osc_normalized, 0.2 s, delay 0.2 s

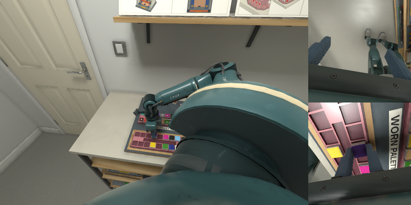R 307 -352 45, -13 3 -99, 50 -86 -10, 27. L 347 350 357, 0 0 -100, 0 -100 0, 110. Base. Head -52 41. Camera 82 -66 590, 47 -59 -66, -78 -62 0

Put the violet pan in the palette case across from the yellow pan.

[-0.012, -0.002, -0.028, -0.032, -0.122, -0.007, 1.00, 0.000, 0.000, 0.000, 0.000, 0.000, 0.000, -1.00, 0.000, 0.000, 0.000, 0.000, 0.000]
